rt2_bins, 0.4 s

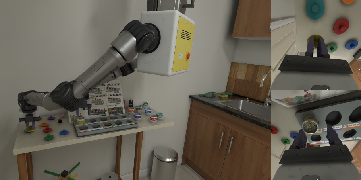R 481 125 88, 0 0 -100, -51 -86 0, 63. L 585 407 70, 15 -8 -98, -50 -87 -1, 14. Base. Camera -346 859 537, 50 -83 -24, -84 -53 8

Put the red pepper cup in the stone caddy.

0 80 75 134 127 127 110 70 106 61 142 128 128 128 233 128 128 128
